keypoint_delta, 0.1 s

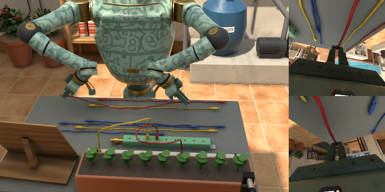R -401 908 1334, -64 75 17, -25 1 -97, 11. L 156 908 1257, 65 76 -3, 4 0 100, 11. Base. Camera 993, -2 57 82, 100 3 0

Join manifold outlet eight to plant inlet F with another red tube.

R503445477521512504521512526 L503444481483512508489512531 B500500500
